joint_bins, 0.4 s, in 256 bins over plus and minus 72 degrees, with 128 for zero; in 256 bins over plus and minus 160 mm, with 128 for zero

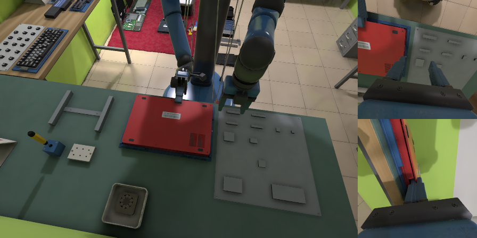R joints -28 -6 65 44 40 53, 530 -94 25, 100 2 0, 0 0 100, 2. L joints -13 29 77 0 -106 14, 591 95 116, 0 0 -100, -1 100 0, 63. Torso joints 725. Base. Camera 974 -31 633, -51 -7 -86, -16 99 2

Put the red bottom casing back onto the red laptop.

128 126 133 131 126 124 0 128 128 128 128 128 128 171 128 128 128 128
